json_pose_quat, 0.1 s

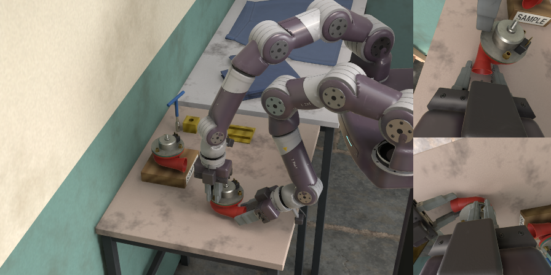R 489 -17 78, 0 1 -100, 94 -35 0, 13. L 407 4 27, 74 -29 -61, -37 -93 -1, 46. Base. Camera 506 1338 1269, 0 -81 -59, -100 2 -3
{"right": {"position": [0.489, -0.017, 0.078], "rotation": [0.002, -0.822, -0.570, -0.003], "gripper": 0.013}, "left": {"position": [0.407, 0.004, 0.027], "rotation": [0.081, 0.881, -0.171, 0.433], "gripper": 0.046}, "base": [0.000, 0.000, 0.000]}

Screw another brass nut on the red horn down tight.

{"right": {"position": [0.487, -0.017, 0.078], "rotation": [0.002, -0.788, -0.616, -0.003], "gripper": 0.000}, "left": {"position": [0.407, 0.003, 0.026], "rotation": [0.083, 0.881, -0.170, 0.435], "gripper": 0.038}}
